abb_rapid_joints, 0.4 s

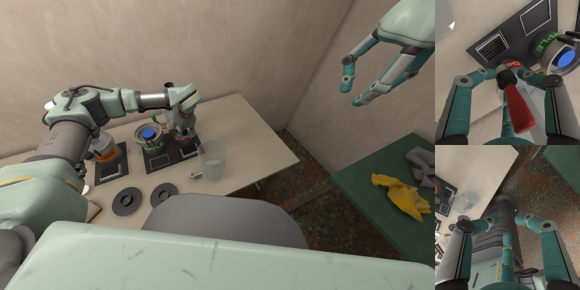R joints 126 50 -86 109 -113 142 -25, 383 -253 1352, 0 0 -100, -82 -58 0, 32, tips 0 -24 147, 21 12 146, -21 12 146. L joints 81 32 -95 97 -152 113 149, 543 214 1003, 17 28 -95, -50 85 16, 41, tips 0 28 146, 25 -16 147, -25 -13 146. Torso joints 502. Base. Camera 100 6 1527, 58 6 -81, 10 -100 0
T_ROB_R: MoveAbsJ [125.6,49.6,-86.2,108.9,-112.6,142.4,-25.1], vmax, fine, tool0;
T_ROB_R: g_MoveTo 32.0;
T_ROB_R: Set_thumb [0.0,-24.5,146.7];
T_ROB_R: Set_index [20.5,11.9,146.4];
T_ROB_R: Set_middle [-20.6,11.9,146.3];
T_ROB_L: MoveAbsJ [81.0,32.4,-94.5,97.5,-151.7,113.4,148.8], vmax, fine, tool0;
T_ROB_L: g_MoveTo 41.0;
T_ROB_L: Set_thumb [0.0,28.0,146.5];
T_ROB_L: Set_index [24.6,-16.3,146.6];
T_ROB_L: Set_middle [-24.7,-13.2,145.9];
Set_torso [501.5];
Set_base [0.0,0.0,0.0];

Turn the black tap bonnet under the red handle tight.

T_ROB_R: MoveAbsJ [125.6,49.6,-86.2,108.9,-112.5,142.4,-25.0], vmax, fine, tool0;
T_ROB_R: g_MoveTo 31.9;
T_ROB_R: Set_index [20.8,12.0,146.5];
T_ROB_R: Set_middle [-20.0,12.8,145.8];
T_ROB_L: MoveAbsJ [80.8,30.6,-93.7,94.0,-151.9,117.4,154.9], vmax, fine, tool0;
T_ROB_L: g_MoveTo 42.5;
T_ROB_L: Set_thumb [0.0,29.0,146.5];
T_ROB_L: Set_index [25.6,-14.8,146.6];
T_ROB_L: Set_middle [-25.6,-14.2,147.0];
